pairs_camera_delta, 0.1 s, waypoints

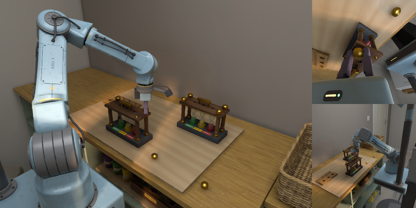R -41 26 943, 0 89 46, 5 46 -89, 25. Base. Camera 614, -1 -89 -45

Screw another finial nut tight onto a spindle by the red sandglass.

position x=-3 y=+2 z=+1 rotation rx=-0.3 ry=+16.1 rz=+7.6 grip=-25 | base forward=+0 left=+0 turn_left=+0.0
